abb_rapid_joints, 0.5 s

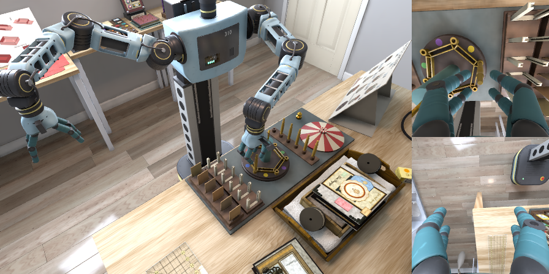R joints 39 129 -52 81 -60 89 53, 215 -671 326, 0 0 -100, 0 100 0, 112, tips 19 -66 131, 19 66 131, -19 66 131, -19 -66 131. L joints 82 -7 -94 63 -95 84 -19, 462 -105 115, 0 0 -100, 0 -100 0, 31, tips 19 23 131, 19 -24 131, -19 -23 131, -19 23 132. Torso joints 682. Base. Camera 932 -556 870, -62 34 -71, 54 84 -7
T_ROB_R: MoveAbsJ [39.0,128.6,-52.3,81.1,-60.4,88.8,52.5], vmax, fine, tool0;
T_ROB_R: g_MoveTo 111.7;
T_ROB_R: Set_thumb [18.6,-65.8,131.2];
T_ROB_R: Set_index [18.6,65.7,131.2];
T_ROB_R: Set_middle [-18.6,65.7,131.2];
T_ROB_R: Set_ring [-18.6,-65.7,131.2];
T_ROB_L: MoveAbsJ [82.4,-7.3,-94.3,63.1,-95.3,83.6,-19.0], vmax, fine, tool0;
T_ROB_L: g_MoveTo 31.2;
T_ROB_L: Set_thumb [18.7,23.5,131.2];
T_ROB_L: Set_index [18.6,-23.9,131.3];
T_ROB_L: Set_middle [-18.6,-23.4,131.4];
T_ROB_L: Set_ring [-18.6,23.3,131.5];
Set_torso [682.1];
Set_base [0.0,0.0,0.0];

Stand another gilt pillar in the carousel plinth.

T_ROB_L: MoveAbsJ [88.5,-5.8,-89.9,66.5,-91.5,89.6,-17.7], vmax, fine, tool0;
T_ROB_L: g_MoveTo 43.9;
T_ROB_L: Set_thumb [18.7,30.5,131.2];
T_ROB_L: Set_index [18.6,-29.9,131.3];
T_ROB_L: Set_middle [-18.6,-30.4,131.4];
T_ROB_L: Set_ring [-18.6,30.3,131.5];
Set_base [0.0,0.1,0.0];
